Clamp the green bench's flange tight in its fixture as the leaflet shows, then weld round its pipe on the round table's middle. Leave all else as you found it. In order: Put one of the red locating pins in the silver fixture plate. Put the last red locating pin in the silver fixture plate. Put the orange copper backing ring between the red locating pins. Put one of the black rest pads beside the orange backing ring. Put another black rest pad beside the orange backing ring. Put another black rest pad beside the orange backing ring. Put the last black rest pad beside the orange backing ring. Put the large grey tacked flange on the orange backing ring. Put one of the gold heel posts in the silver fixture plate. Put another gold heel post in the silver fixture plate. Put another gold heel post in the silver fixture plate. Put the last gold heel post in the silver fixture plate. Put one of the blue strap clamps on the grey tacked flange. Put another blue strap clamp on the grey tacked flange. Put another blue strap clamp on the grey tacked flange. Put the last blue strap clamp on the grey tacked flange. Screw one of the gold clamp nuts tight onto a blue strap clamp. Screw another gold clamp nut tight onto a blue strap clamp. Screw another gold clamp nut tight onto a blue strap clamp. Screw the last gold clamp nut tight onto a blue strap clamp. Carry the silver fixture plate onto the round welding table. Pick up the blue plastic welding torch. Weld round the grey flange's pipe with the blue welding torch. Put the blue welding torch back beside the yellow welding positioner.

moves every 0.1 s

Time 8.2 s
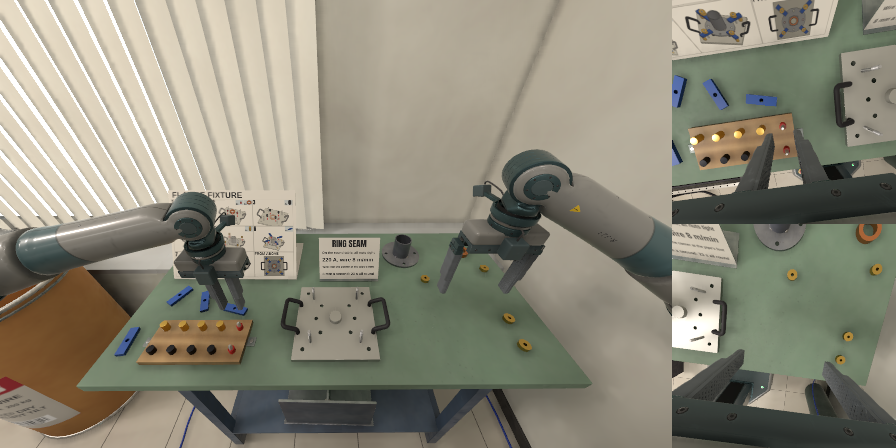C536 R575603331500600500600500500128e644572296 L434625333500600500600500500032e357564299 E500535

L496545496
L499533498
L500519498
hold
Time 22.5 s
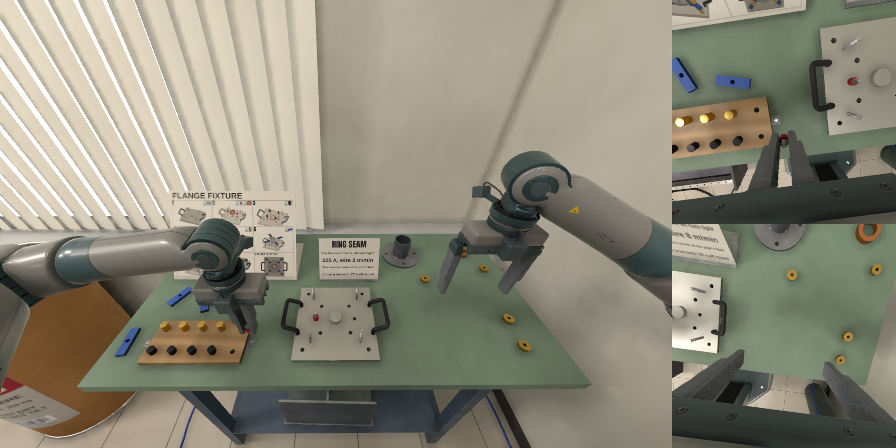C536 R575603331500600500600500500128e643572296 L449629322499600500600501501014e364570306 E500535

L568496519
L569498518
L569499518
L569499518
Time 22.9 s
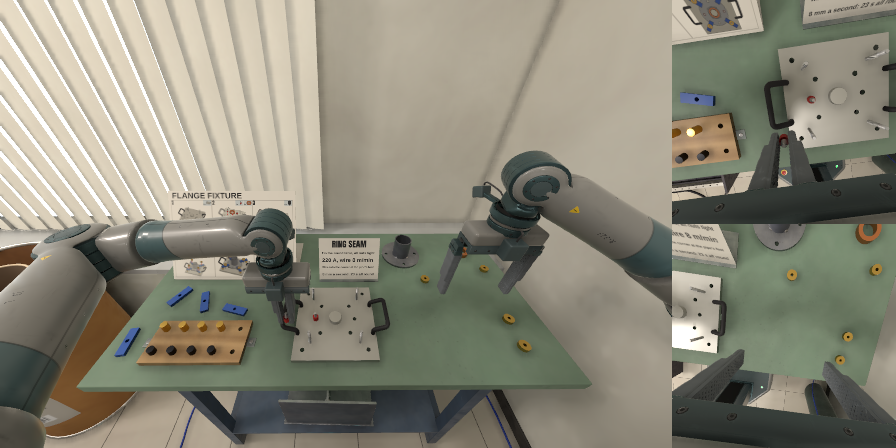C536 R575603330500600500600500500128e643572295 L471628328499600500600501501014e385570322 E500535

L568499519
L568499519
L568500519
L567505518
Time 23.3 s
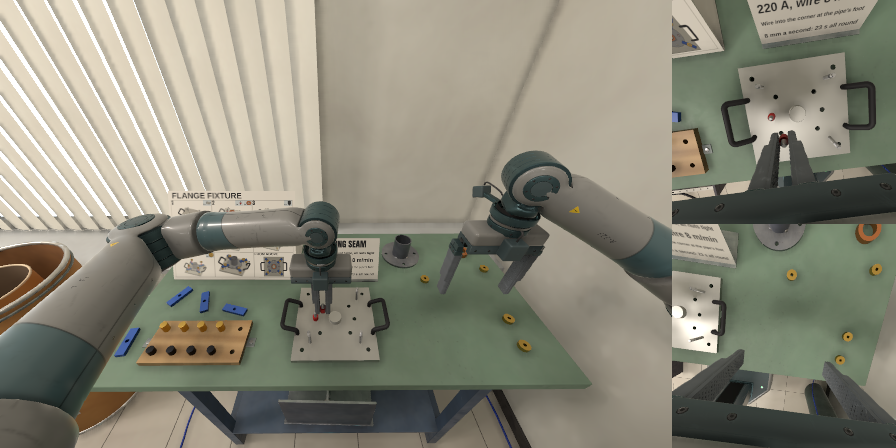C536 R575603330500600500600500500128e643572295 L493629335499600500600501501014e407571332 E500535

L564512517
L553526514e549515507
L539538511e536521502
L523539507e520521499
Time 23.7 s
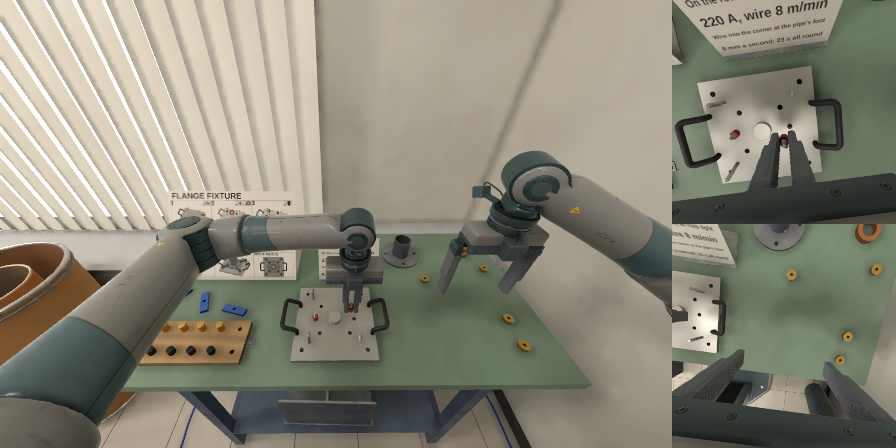C536 R575604330500600500600500500128e643572295 L510637339499600500600501501014e425574335 E500535

L511533503
L503520501
L500510499
hold
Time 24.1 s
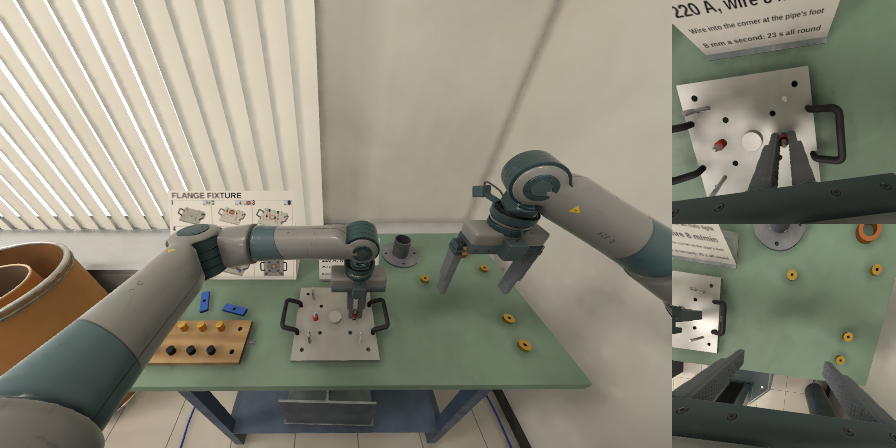C536 R575603330500600500600500500128e643572295 L512644340499600500600501501014e427579335 E500535

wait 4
L498499499
hold
L498499499
hold
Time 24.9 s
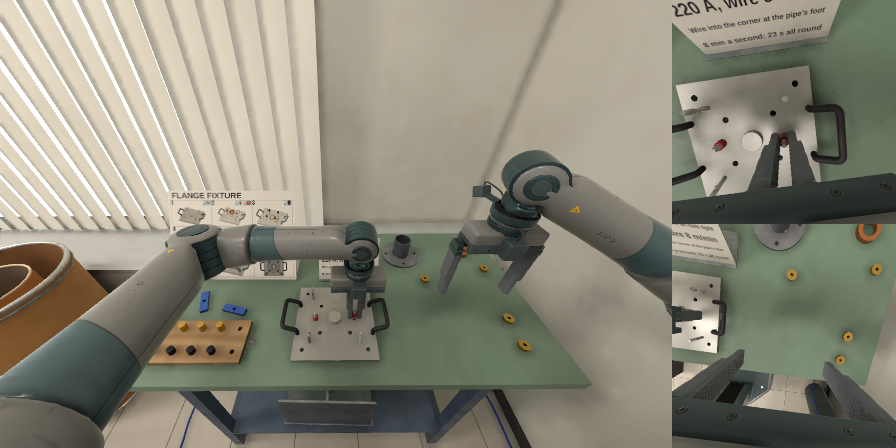C536 R575603330500600500600500500128e643572295 L511644340499600500600501501014e427579335 E500535

hold
L499500499
L499502499500500499500
L499504499
L499505499
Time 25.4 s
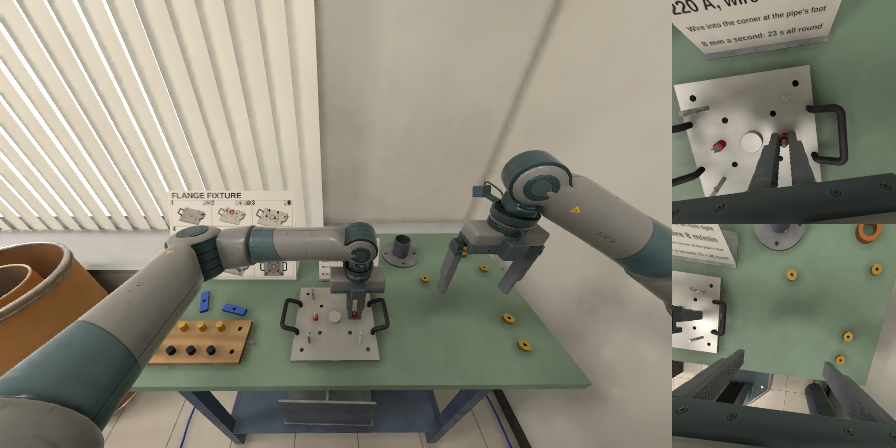C536 R575603330500600500600500500128e643572295 L511645340500600500600500501014e427580335 E500535

L499506499
L499506499
L499506499
R499499499 L499506499
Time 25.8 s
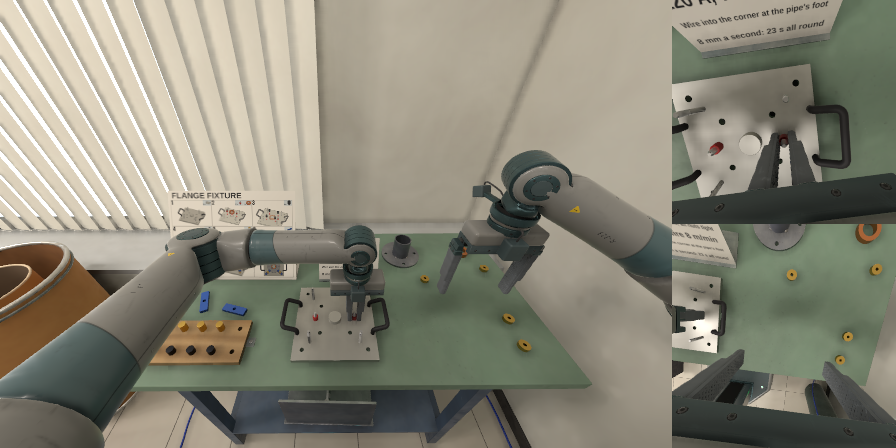C536 R575603330500600500600500500128e643572295 L511647340500600500600500501014e426581334 E500535

hold
L499503499
hold
hold
L499499499
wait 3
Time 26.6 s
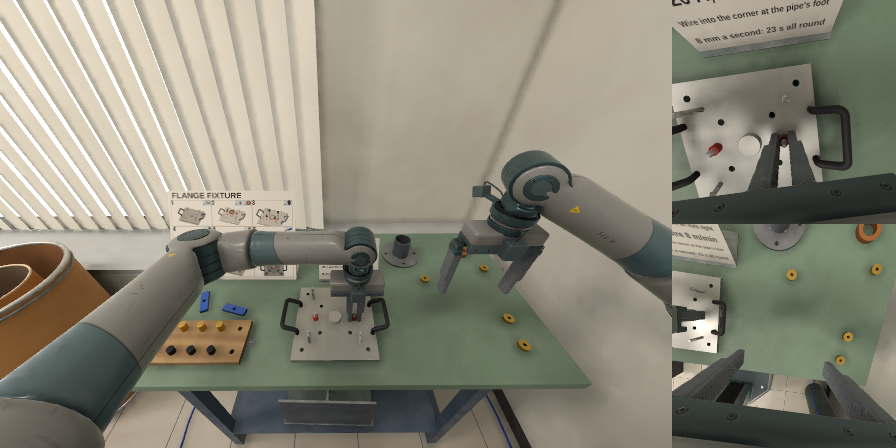C536 R575603330500600500600500500128e643572295 L511647340500600500600500501014e426582334 E500535

hold
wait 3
R502493505501500500494e501490500 L499499499500500500515
R507488513502500500488e504481498 L499499499500500500509
R515488529503500500500e509472494 L499500499
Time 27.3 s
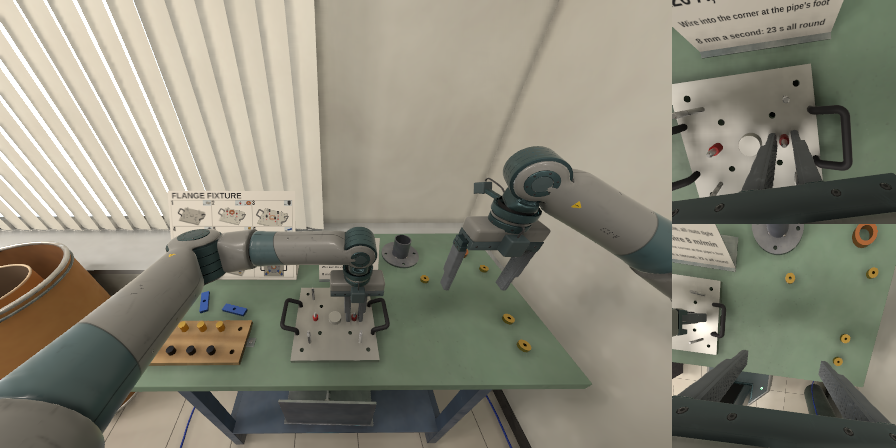C536 R576601333500600501600500500116e643570295 L511648340500600500600500501023e426582334 E500535

R523492543504500500494e511468491 L499499499
R530496556505500500500e509466492 L499490499
R534498562506500500494e506467495 L499478499
R537498566507500500500e501477500 L499460499
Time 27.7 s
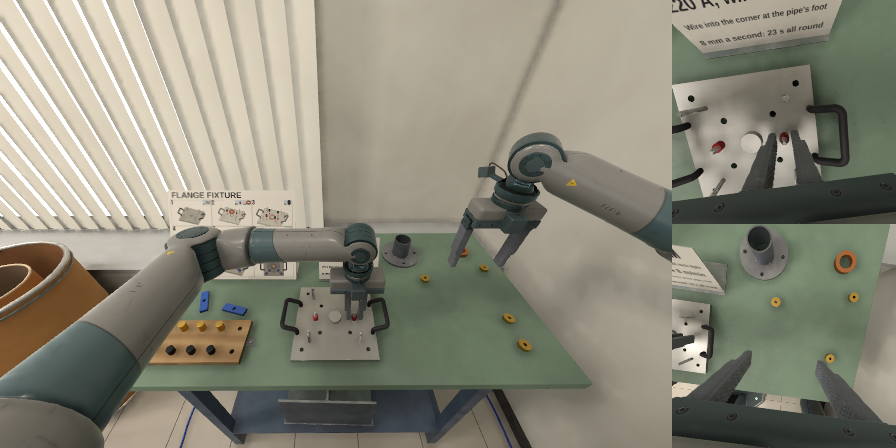C536 R585600350499600505600501500104e646559293 L511644340500600500600500501023e426580334 E500535

R537498566507500500495e496487507 L499445499
R537498567507500499500 L497434499
R536499567507500499494 L493431498
R536499567507500499500 L480434498e485451503
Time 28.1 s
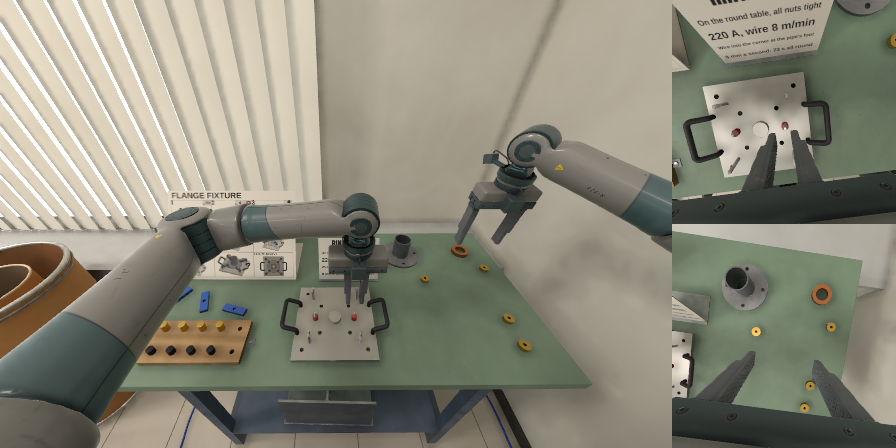C536 R597600372499599511600501500093e644556296 L510624340500600500600500501023e426570336 E500535

R536499567507500499494 L465442497e470448499
R536499566507500499500 L449457496e452459494
R535499566508500499494 L437473495
R535504566508500499500 L430487494
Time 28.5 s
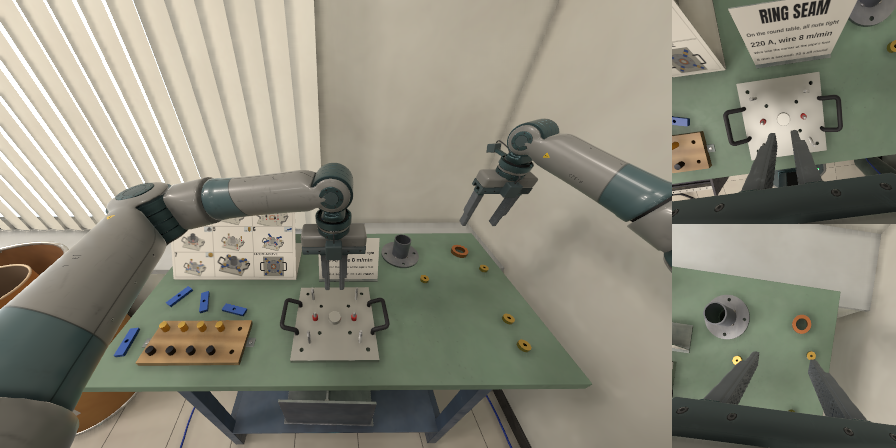C536 R609600393499598517600501501081e638555303 L495611339501600501600499501023e413556335 E500535

R534513563508500499494 L427495495
R529530554 L426498495499501501500
R523546542505500499500 L426499495
R514561526 L426499494
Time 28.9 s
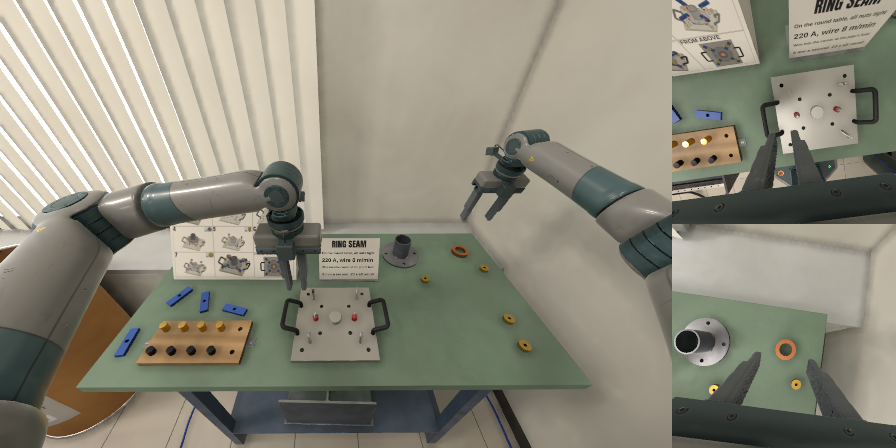C536 R618610410499598522600501501075e631557310 L472610338500600500600500501023e392556327 E500535

R507568514 L426500494
R502571504 L426499494
R500568500 L426499495
R499556499 L426499495
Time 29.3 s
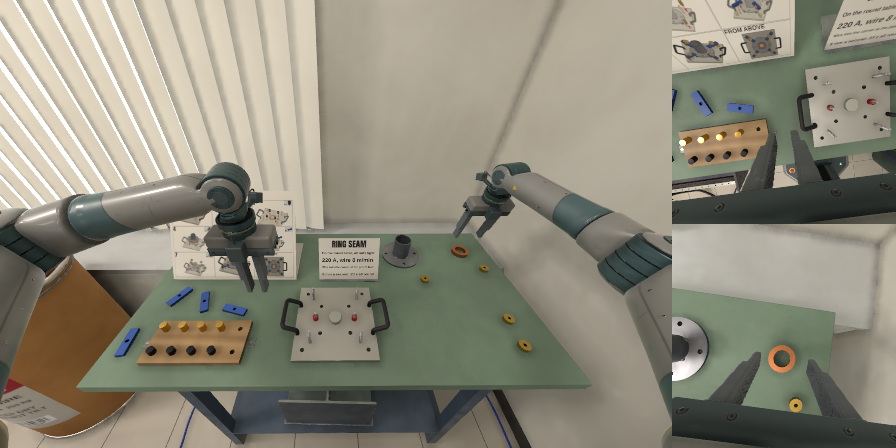C536 R620632412499597523600501501075e629567311 L449610336500600500600500500023e371557314 E500535

R499541499 L426500495e446498448
R499523499 L427500495e449498446
L428500495
R499503498 L434504495
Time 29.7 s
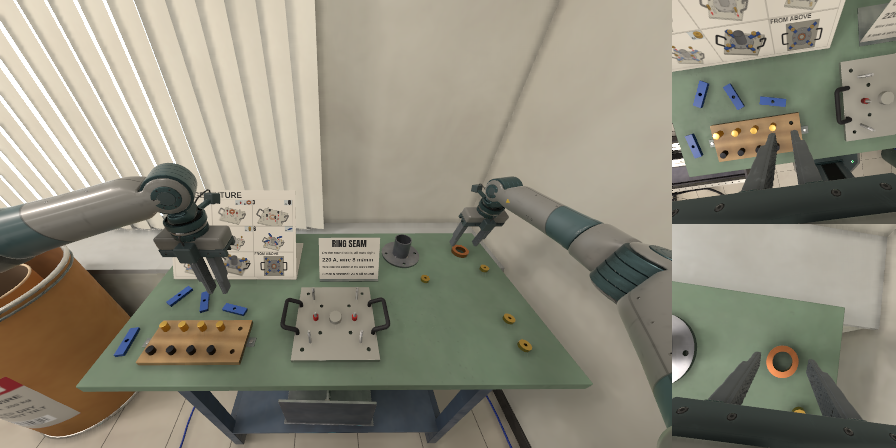C536 R620640412499597524600500501075e629572311 L426610335500600500600500500023e354556296 E500535

L443509495
L460516496
L476519498
L490515499
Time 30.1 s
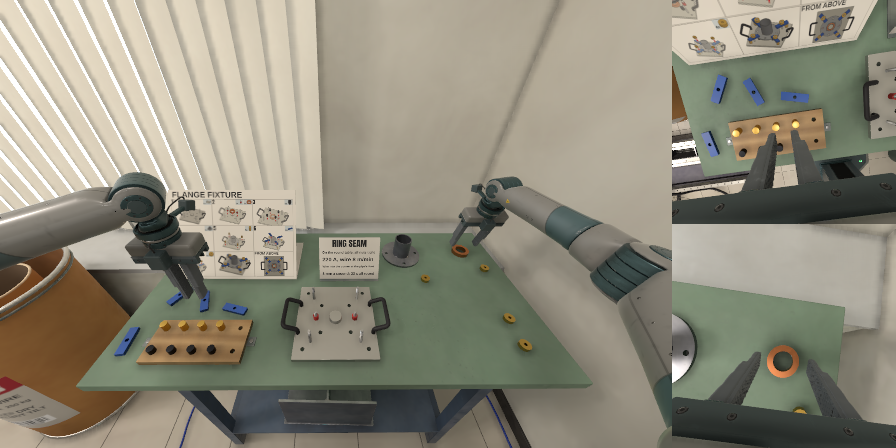C536 R620639413500597524600500501075e629572311 L413615334500600500600500500023e346558284 E500535

hold
hold
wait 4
R500498498 L501499499
hold
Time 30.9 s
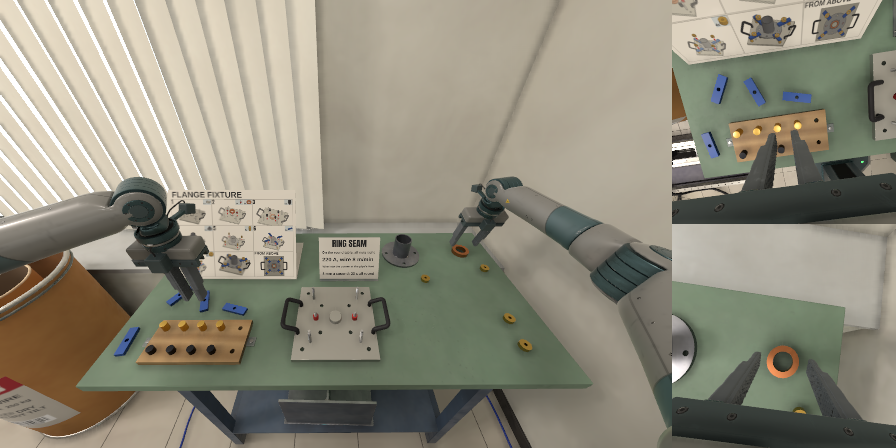C536 R620640412499597524600500501075e629572311 L413616334500600500600500500023e346559283 E500535

hold
hold
hold
R499504499500500500497
R499510499500500500494
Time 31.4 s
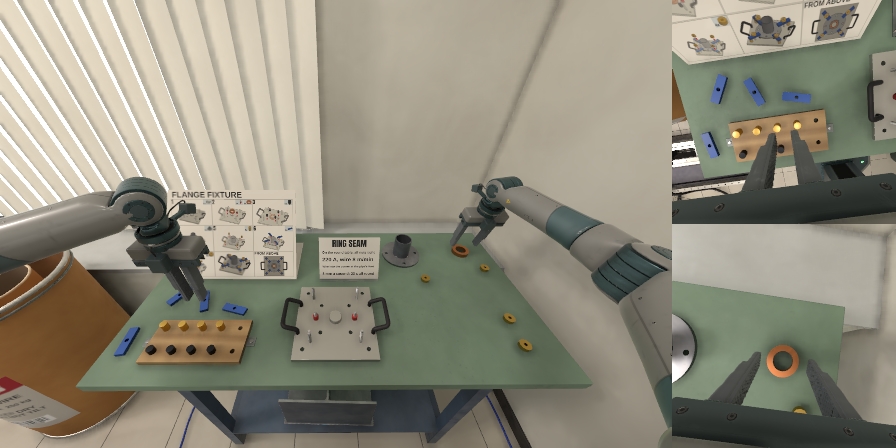C536 R620639412499597524600500501072e629572311 L413616334500600500600500500023e346559283 E500535

R499519499
R499523499
R499522498
R499517498
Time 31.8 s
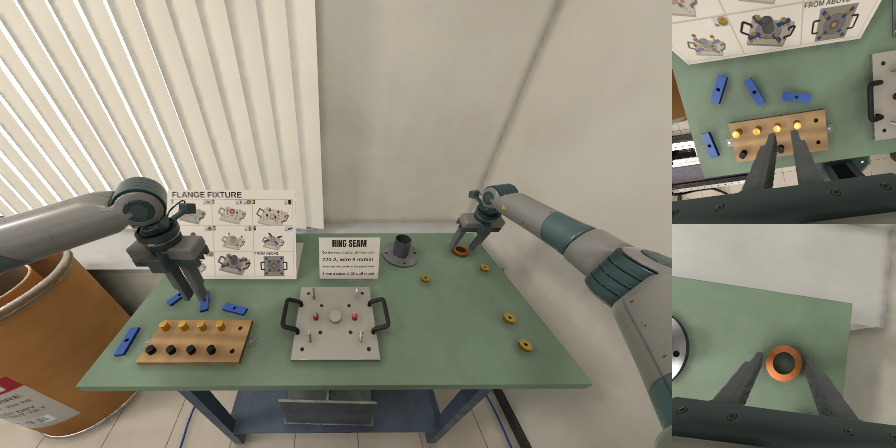C536 R619646412499597524600500501069e628575311 L413616334500600500600500500023e346559283 E500535

R500509499
R500504499
hold
R500500498500500500495
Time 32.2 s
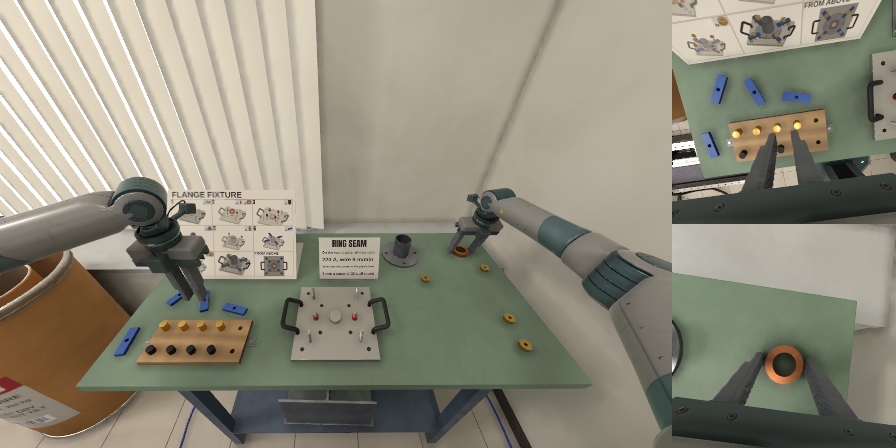C536 R619649412499597524600500501069e627577311 L413616334500600500600500500023e346559283 E500535

hold
R500499498500500500460
R500499499500500500460
R500499499500500499490
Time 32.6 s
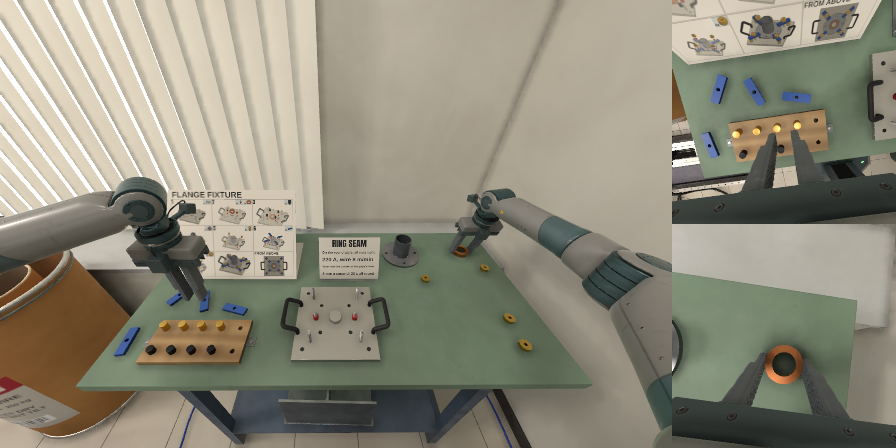C536 R619649412499597524600500501057e627577311 L413616334500600500600500500023e346559283 E500535

R500499499500500500490
R500498499500500500490
hold
R499496499
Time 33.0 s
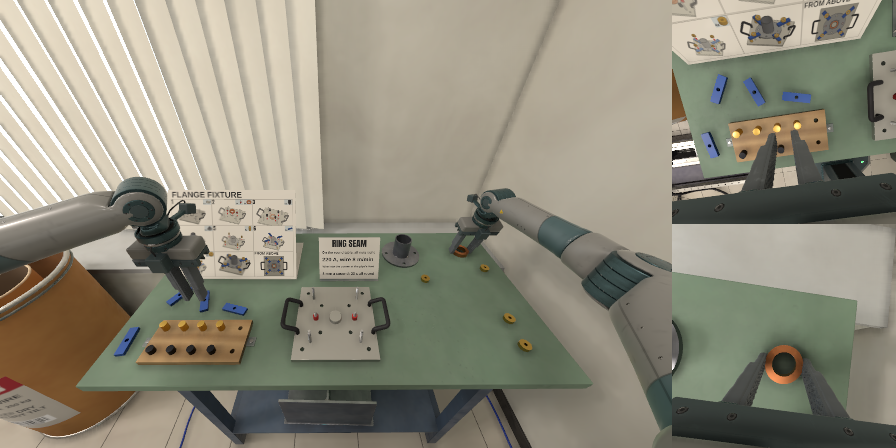C536 R619649412500597524600500501057e627577311 L413616334500600500600500500023e346559283 E500535

R499488498
R497477498500498500500
R491461494500495500500
R481450488500492500500
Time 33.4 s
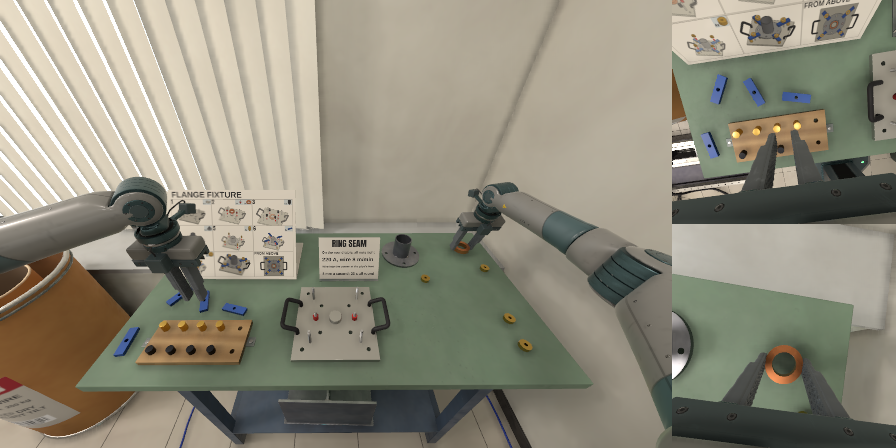C536 R618642411499597524600500504057e628574311 L413616334500600500600500500023e346559283 E500535

R467451479500491500500
R454461471500490500500
R444476466500490500500
R438488463500491500500 L500500499
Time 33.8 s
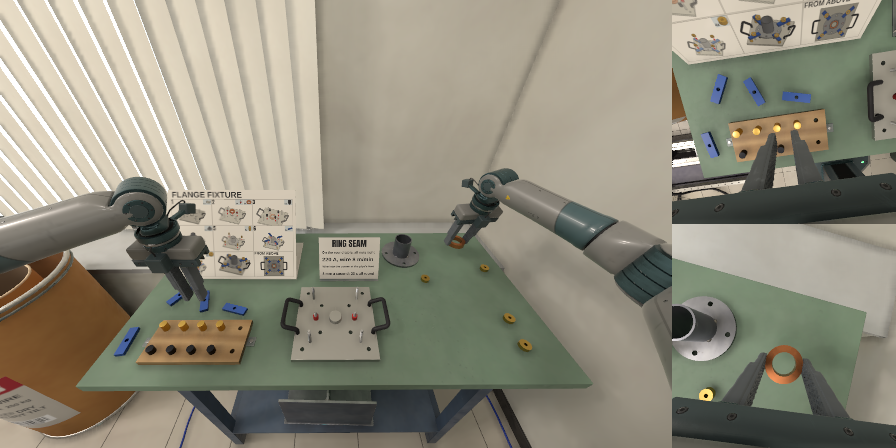C536 R604630403497597524599499514057e634569307 L413616334500600500600500500023e346559284 E500535

R436495461500491501500
R435498460499491501500
R435499460499491501500
R434499460499491501500
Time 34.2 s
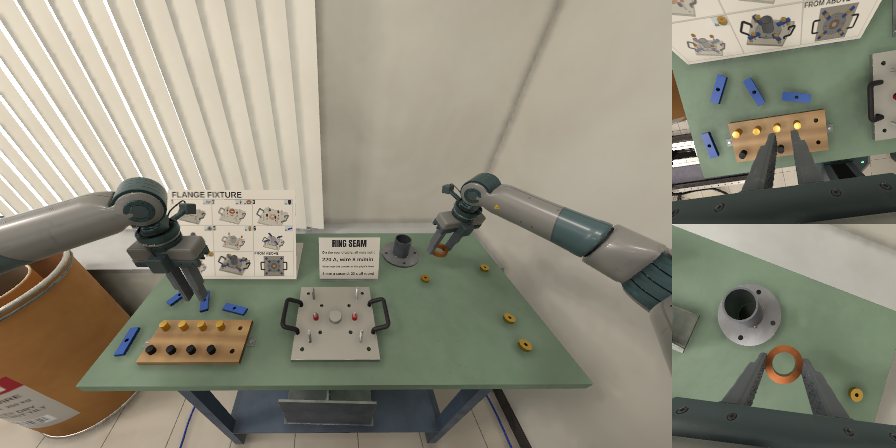C536 R584630391495597524597499523057e636570305 L413616334500600500600500500023e346559284 E500535

R434500460499491501500
R434499460500491501500
R434499460500492500500
R434499460500492500500
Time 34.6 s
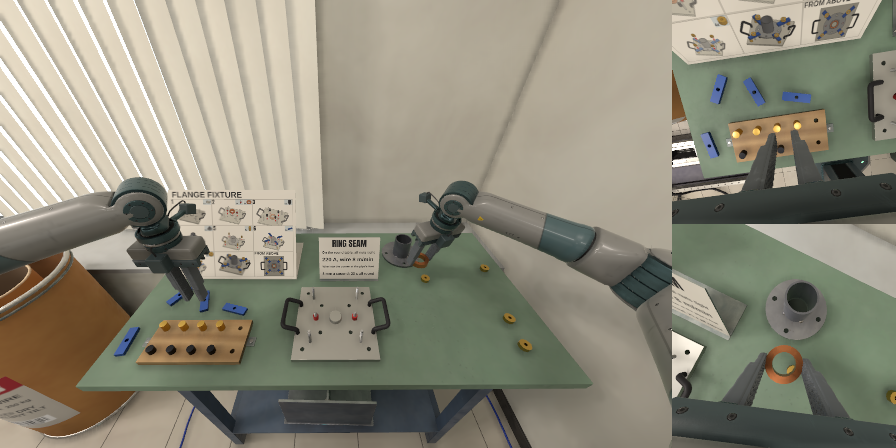C536 R563630379493597523595499532057e633572307 L413616334500600500600500500023e346559284 E500535

R435499460499492500500
R435499460499491501500
R436499460499491501500
R436499461500491501500
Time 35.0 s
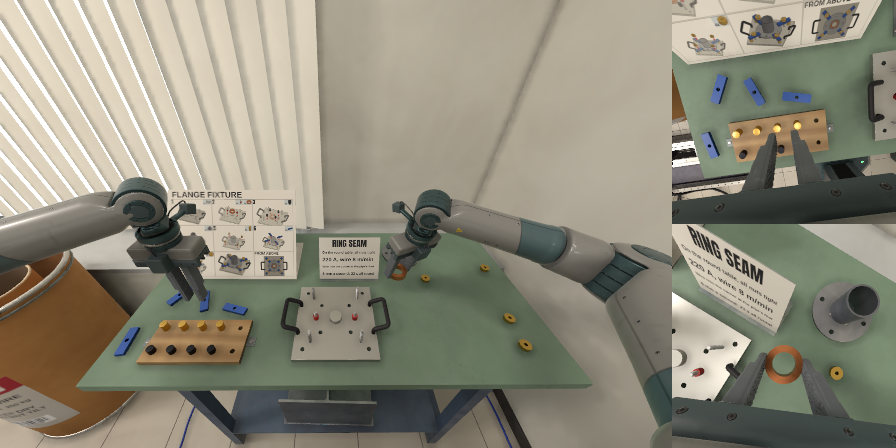C536 R543630367490597522591500541057e626574313 L413616334500600500600500500023e346559284 E500535

R436499461500491500500
R436498461500491500500
R436498460500492500500
R436498460499492501500
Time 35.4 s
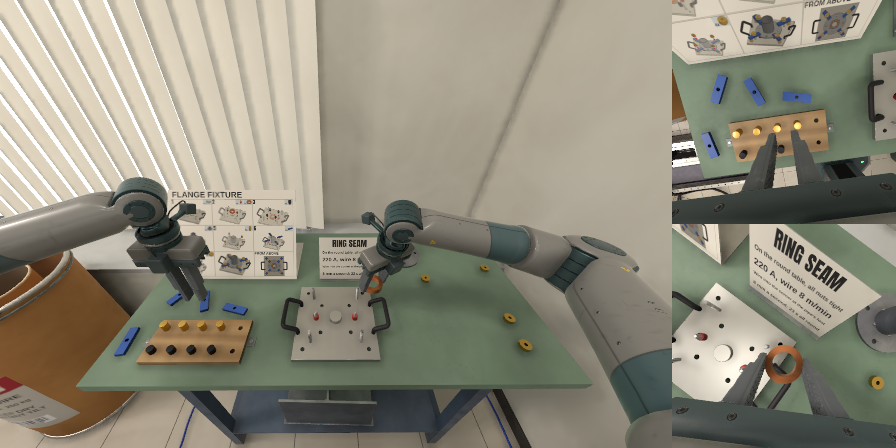C536 R522630355489597521587499549057e614576321 L413616334500600500600500500023e346559284 E500535

R437499461499492501500
R439502462499491501500
R447514467500492500500
R457526472500494500500
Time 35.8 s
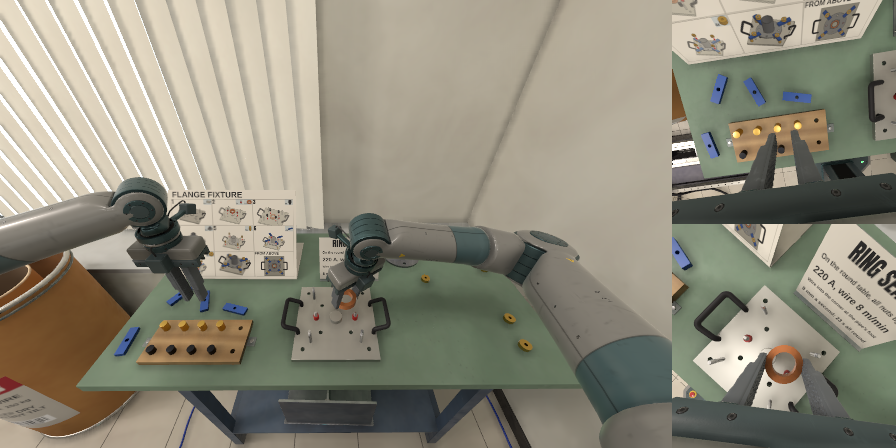C536 R504632343487597519582500557057e598578329 L413617334500600500600500500023e346559284 E500535

R473531482
R486528489
R496518495
hold
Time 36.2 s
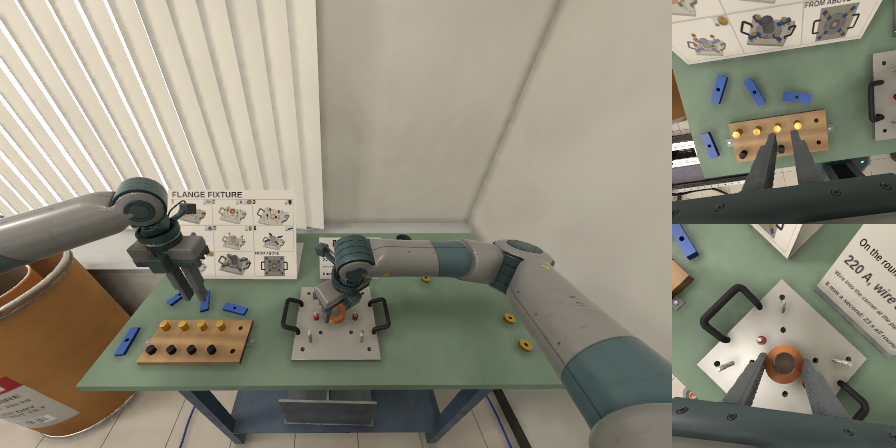C536 R498641340487597519581500558057e592585329 L413616334500600500600500500023e346559284 E500535

hold
hold
hold
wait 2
R502499500
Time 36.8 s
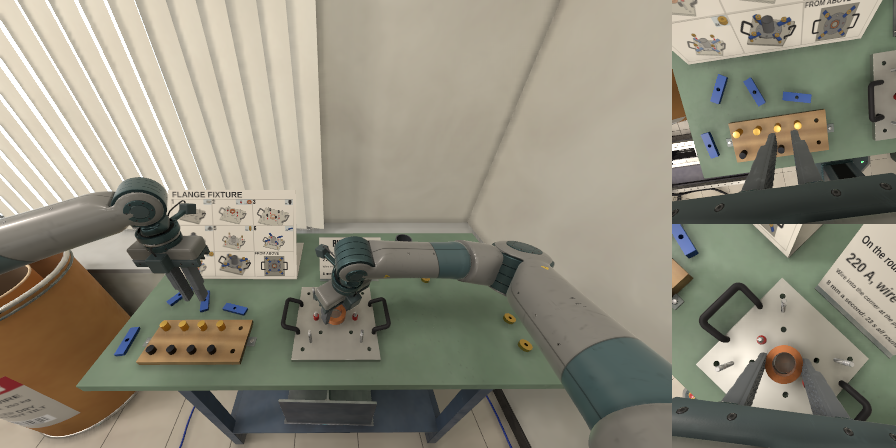C536 R498642340486597519581500558057e592585329 L413616334500600500600500500023e346559284 E500535

hold
hold
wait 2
R502500499
R502502499
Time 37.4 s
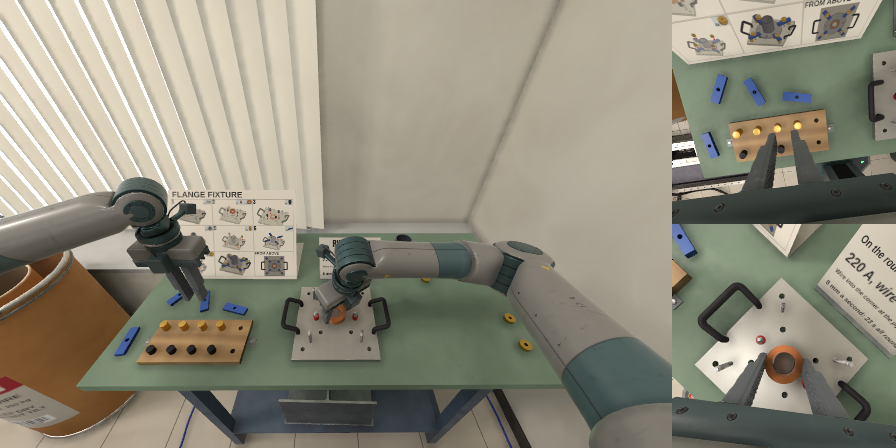C536 R499642340486597519581500558057e592585329 L413616334500600500600500500023e346559284 E500535

R502504499
R502504499
R501505499
R501505498
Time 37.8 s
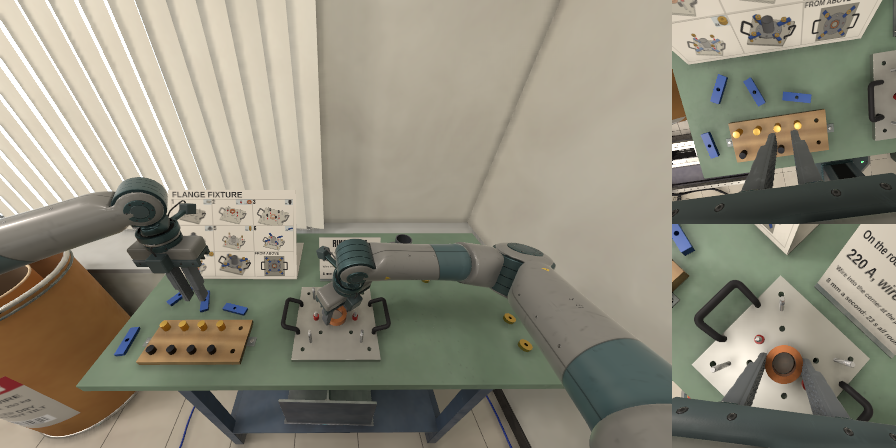C536 R499643340486597519581500558057e592586329 L413616334500600500600500500023e346559284 E500535

R501505498
R501505499
R501505499
R501504499
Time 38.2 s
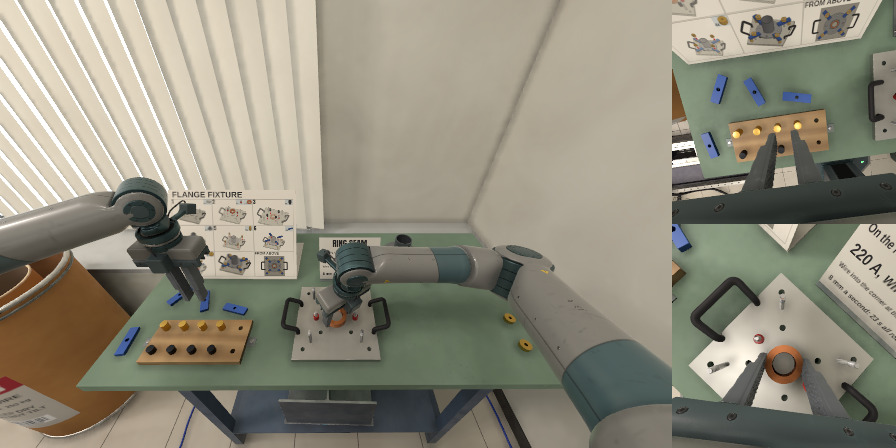C536 R499646340486597519581500558057e592588328 L413616334500600500600500500023e346559284 E500535

R501502499
R501501499
hold
hold
R501499499500500500500
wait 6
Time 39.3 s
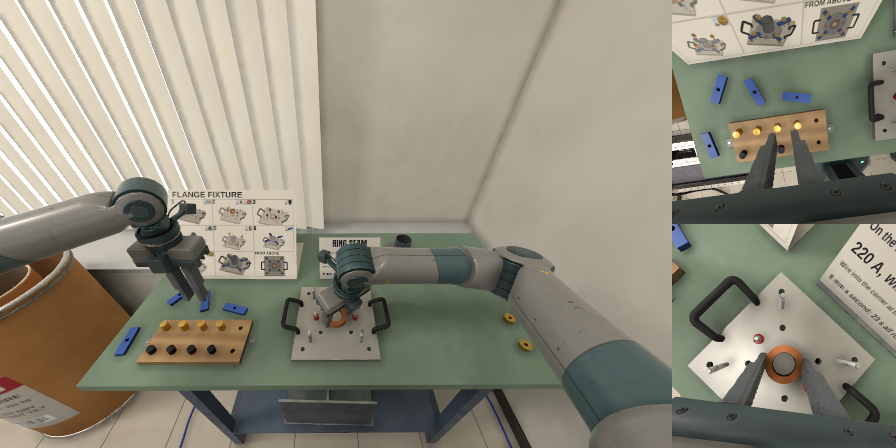C536 R499646340486597519581500558057e593588328 L413616335500600500600500500023e346559284 E500535

hold
R501499499500500500514 L503493494500500500503
R501499499500500500509 L506489487500500500507
R501500499 L512491473
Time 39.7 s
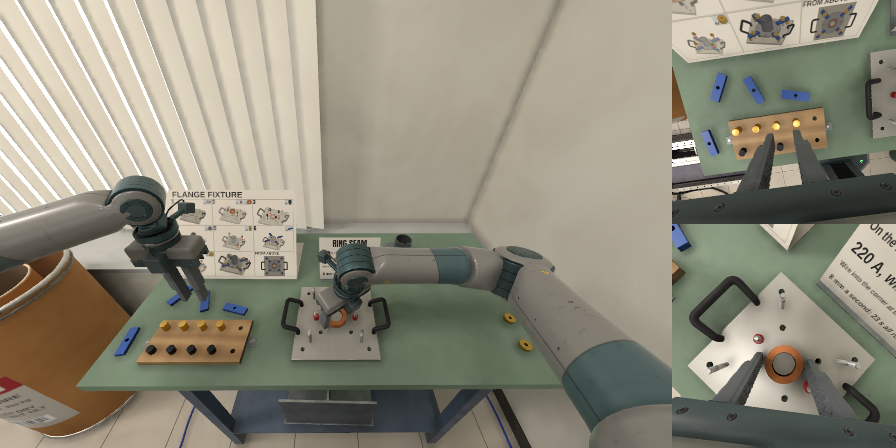C536 R499646340486597519581500558066e593588328 L414615333500600500600500500030e346559283 E500535

R501499499 L517501462500500500504
R501491499501500500500 L520519457
R501480499 L519536459
R501462499500503500500 L514548470
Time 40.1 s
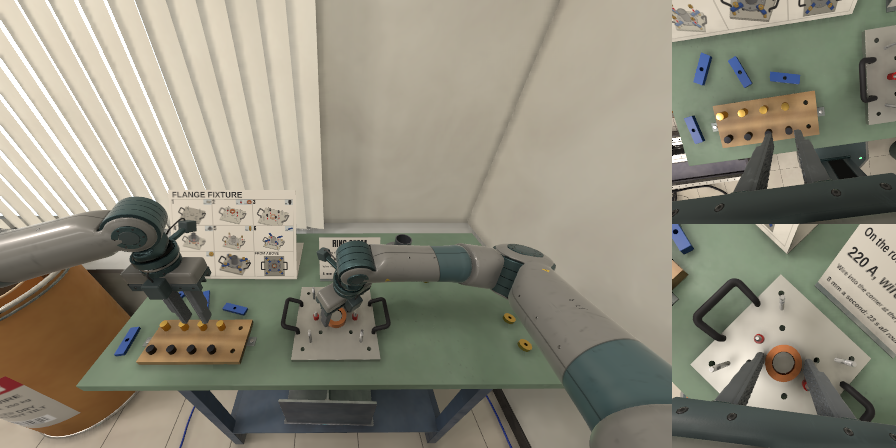C536 R499643340486597520581500558066e593587329 L420621320500600500600500501034e345561282 E500535

R501448499498506500500 L508552481
R503437499496509499500 L504544490
R507433498495511499500 L502533495
R519435497495512498500e505449507 L502519498
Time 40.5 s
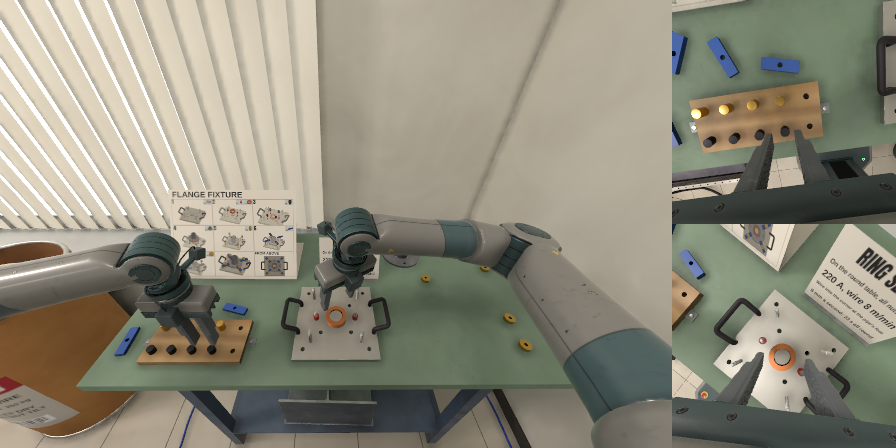C536 R500624340489598517587501550066e591576332 L421635317500600500600500501034e345567280 E500535

R533442496495513498500e521447500 Le501502501
R550457496495513498500e539456490 L501502499
R561472495495513498500e550474482
R568486495495513499500e558489474
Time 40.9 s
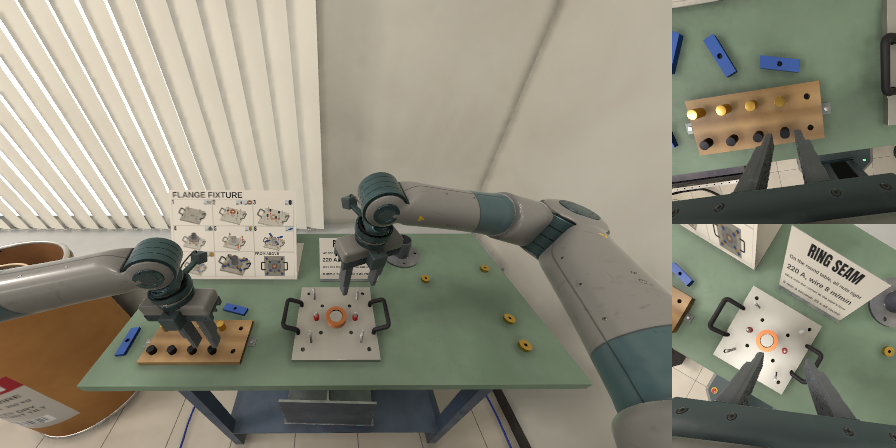C536 R515611339493599514593502537066e601562330 L421637317500600500600500501034e345568280 E500535

R571494495495512498500
R572498495495512498500
R573500494495511498500
R573500495496511498500
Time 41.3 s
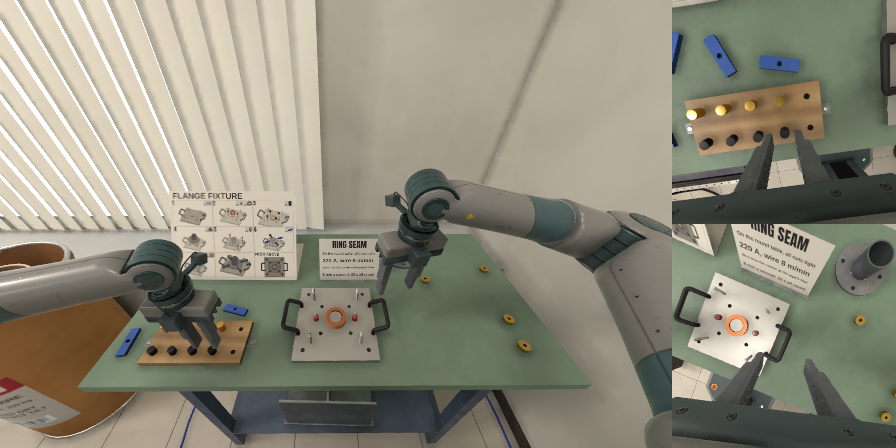C536 R537611338496599509597502525066e620562320 L421638317500600500600500501034e345568280 E500535

R572499495496511498500
R572499495496511498500
R572499495496511498500
R572499495496511498500
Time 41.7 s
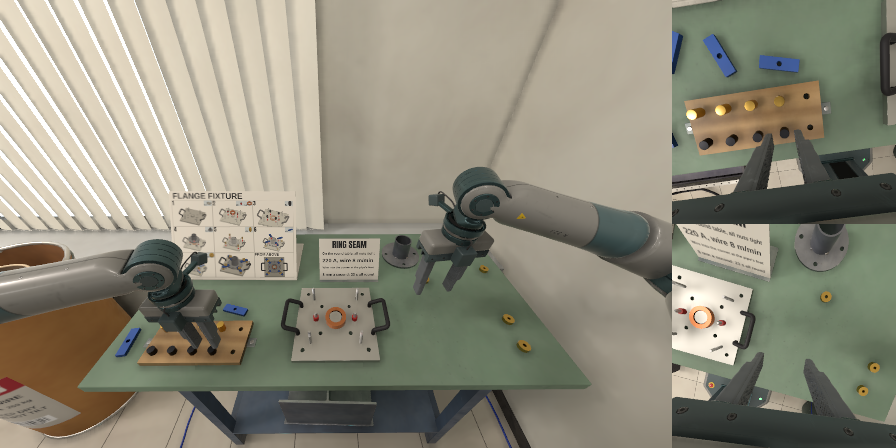C536 R560611337498600505599501513066e637562305 L421638317500600500600500501034e345568280 E500535

R570500495496511498500
R564505495496510499500
R555511495496509499500
R538516497
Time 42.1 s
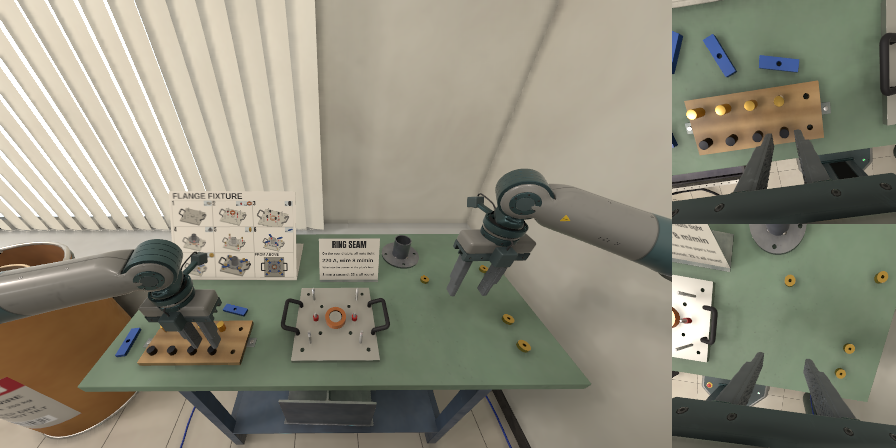C536 R580613336499600501600501502066e649562290 L421638317500600500600500501034e344568280 E500535

R522518498
R509514499
R503508499
hold
